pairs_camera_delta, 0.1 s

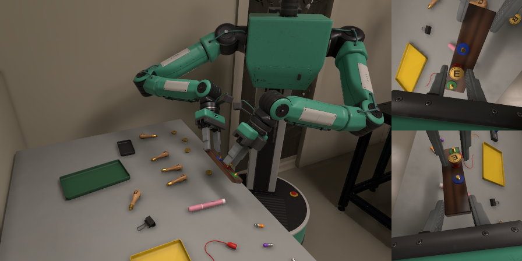R 54 58 925, 4 94 -35, -65 -24 -72, 43. L 108 93 853, -56 79 24, 60 18 78, 32. Camera 642, 0 -88 -47

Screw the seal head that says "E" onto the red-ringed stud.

R: position x=+0 y=+0 z=+0 rotation rx=-0.2 ry=+0.0 rz=-0.1 grip=-10 | L: position x=+0 y=+0 z=+1 rotation rx=+15.1 ry=-21.2 rz=-6.9 grip=-18
